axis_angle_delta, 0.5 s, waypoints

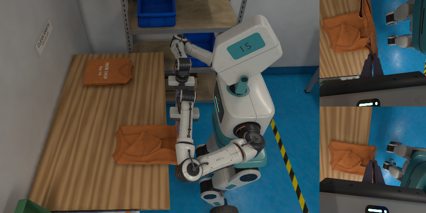R 326 -114 1034, 7 0 -100, -100 1 -7, 5. L 329 88 1034, 7 0 -100, -100 1 -7, 6. Base. Camera 425 796 2071, 0 -64 -76, -100 2 -2

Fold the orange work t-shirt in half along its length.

right rotation: -0.48 -0.88 0.05 0.4; gripper: 0.0
left position: 0.0 0.1 0.0; rotation: 0.20 -0.98 -0.07 0.3; gripper: 0.7
base: 12.6 0.0 -0.2
